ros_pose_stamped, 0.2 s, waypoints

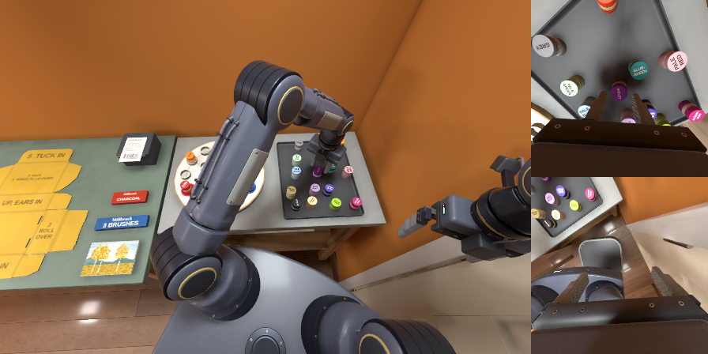R 261 -229 313, 0 0 -100, 0 -100 0, 110. L 530 14 72, 0 0 -100, -23 -97 0, 44. Base. Head 22 58. Camera 36 24 729, 49 20 -85, 38 -93 0
right_pose: {position: {x: 0.2614, y: -0.2295, z: 0.3133}, orientation: {x: -1.000, y: 0.000, z: 0.001, w: 0.001}}
right_gripper: {position: 0.1100}
left_pose: {position: {x: 0.5303, y: 0.0143, z: 0.0718}, orientation: {x: -0.993, y: 0.116, z: 0.001, w: 0.001}}
left_gripper: {position: 0.0436}
base: {forward: 0.0000, left: 0.0000, turn_left: 0.000}
head: {pan: 0.386, tilt: 1.015}

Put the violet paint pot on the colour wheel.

right_pose: {position: {x: 0.2613, y: -0.2293, z: 0.3133}, orientation: {x: -1.000, y: 0.000, z: 0.000, w: 0.001}}
left_pose: {position: {x: 0.5308, y: 0.0144, z: 0.0718}, orientation: {x: -0.993, y: 0.116, z: 0.000, w: 0.000}}
base: {forward: -0.0002, left: 0.0000, turn_left: 0.000}
head: {pan: 0.385, tilt: 1.014}
